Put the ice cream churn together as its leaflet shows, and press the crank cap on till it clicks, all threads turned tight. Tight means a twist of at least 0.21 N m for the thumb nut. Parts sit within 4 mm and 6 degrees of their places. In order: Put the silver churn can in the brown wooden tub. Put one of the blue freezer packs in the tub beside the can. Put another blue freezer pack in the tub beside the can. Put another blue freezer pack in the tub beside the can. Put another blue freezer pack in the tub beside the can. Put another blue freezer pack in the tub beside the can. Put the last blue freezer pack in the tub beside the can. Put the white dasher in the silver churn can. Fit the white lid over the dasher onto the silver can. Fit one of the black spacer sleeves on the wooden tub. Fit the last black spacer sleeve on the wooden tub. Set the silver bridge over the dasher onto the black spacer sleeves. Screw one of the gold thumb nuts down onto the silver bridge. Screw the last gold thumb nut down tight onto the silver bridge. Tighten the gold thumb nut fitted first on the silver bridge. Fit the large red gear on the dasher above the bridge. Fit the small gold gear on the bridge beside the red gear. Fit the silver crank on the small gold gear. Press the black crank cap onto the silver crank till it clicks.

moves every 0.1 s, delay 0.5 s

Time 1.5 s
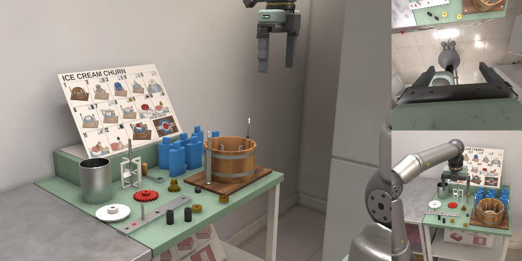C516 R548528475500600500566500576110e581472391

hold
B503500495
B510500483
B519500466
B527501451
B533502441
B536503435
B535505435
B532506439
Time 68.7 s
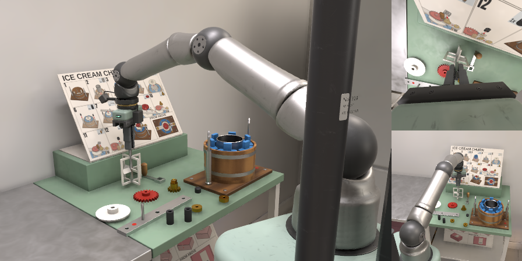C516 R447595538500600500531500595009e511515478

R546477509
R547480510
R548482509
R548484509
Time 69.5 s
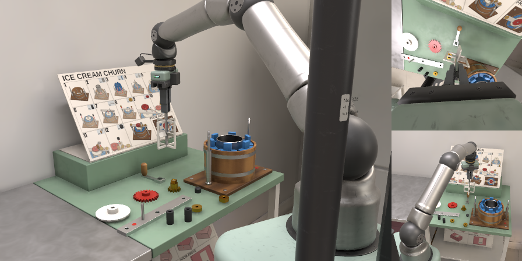C516 R481567546500600500531500595009e537491474

R549496510
R546501509
R535506506
R522509504
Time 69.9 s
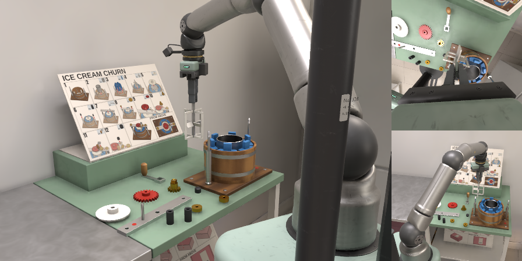C516 R500561550500600500531500595009e545486473

R509507502
R503503501
R500500500
R500499500500501500500
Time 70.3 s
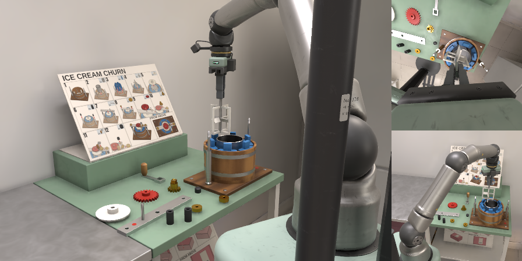C516 R522560554500600500531500595009e555483472

hold
hold
R499505500
R499509500
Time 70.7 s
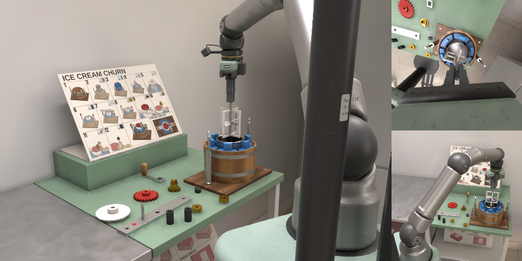C516 R527563556500600500531500595009e557484473

R500511500
R500511500
R500517500
R500524500
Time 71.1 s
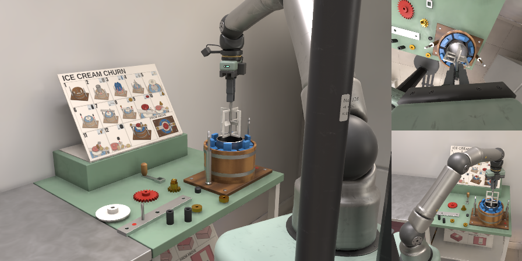C516 R527563556500600500532500595009e557484473

R500527500
R500527499
R500527499
R500527500
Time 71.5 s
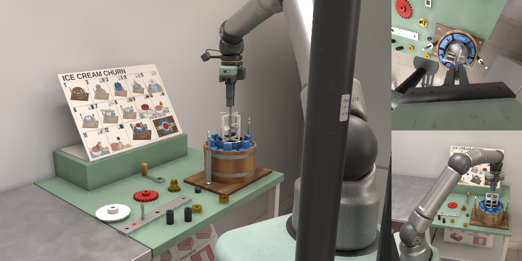C516 R527568556500600500532500595009e557485474

R500526500
R500524500
R500517500
R500510500
